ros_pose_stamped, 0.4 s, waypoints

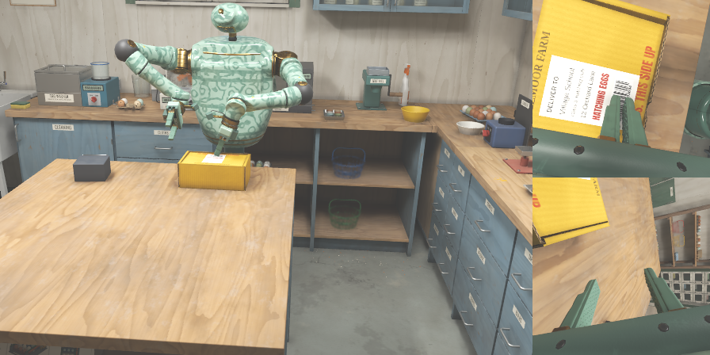R 464 -206 185, 89 -3 -45, 45 -2 89, 60. L 492 -11 112, 0 -37 -93, -100 3 -1, 5. Base. Camera 2509 286 764, -94 -5 -35, -6 100 2
right_pose: {position: {x: 0.4643, y: -0.2056, z: 0.1852}, orientation: {x: 0.613, y: 0.589, z: 0.368, w: 0.376}}
right_gripper: {position: 0.0604}
left_pose: {position: {x: 0.4920, y: -0.0107, z: 0.1118}, orientation: {x: 0.684, y: -0.704, z: 0.133, w: 0.133}}
left_gripper: {position: 0.0054}
base: {forward: 0.0000, left: 0.0000, turn_left: 0.000}

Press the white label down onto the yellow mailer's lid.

right_pose: {position: {x: 0.4647, y: -0.2056, z: 0.1850}, orientation: {x: 0.613, y: 0.590, z: 0.367, w: 0.376}}
left_pose: {position: {x: 0.4827, y: 0.0311, z: 0.1628}, orientation: {x: 0.685, y: -0.704, z: 0.132, w: 0.133}}
left_gripper: {position: 0.0595}
base: {forward: 0.0000, left: 0.0001, turn_left: 0.000}
